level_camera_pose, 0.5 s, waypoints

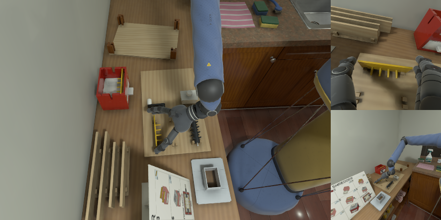R -27 780 363, -76 64 -7, -15 -7 99, 152, tips 0 -92 176, 15 90 178, -15 91 178. Base. Camera 843, 2 86 51, 100 -2 0
R493695341424564493485493599152t500500500i500500500m500500500 B500500500

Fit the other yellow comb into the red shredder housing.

R493695341424564493485493599124t500524505i500481504m500480504
